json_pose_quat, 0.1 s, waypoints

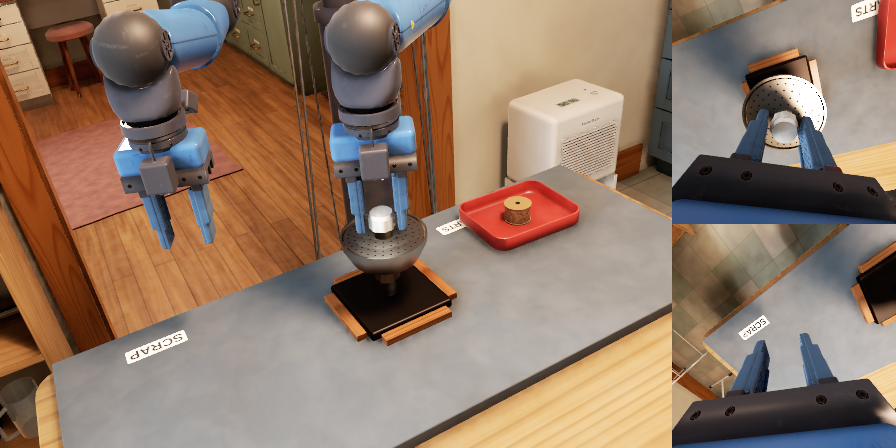R 632 -250 175, 0 0 -100, 0 100 0, 40. L 613 -16 149, 0 0 -100, 6 100 0, 40. Base. Camera 1269 -39 561, -85 -4 -53, 3 99 -13
{"right": {"position": [0.632, -0.250, 0.175], "rotation": [0.001, -0.001, -1.000, 0.001], "gripper": 0.040}, "left": {"position": [0.613, -0.016, 0.149], "rotation": [0.001, 0.029, 1.000, 0.000], "gripper": 0.040}, "base": [0.000, 0.000, 0.000]}

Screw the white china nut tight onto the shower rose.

{"right": {"position": [0.632, -0.249, 0.175], "rotation": [0.000, 0.000, -1.000, 0.000]}, "left": {"rotation": [0.000, -0.330, 0.944, -0.001], "gripper": 0.041}, "base": [0.000, 0.000, -0.001]}
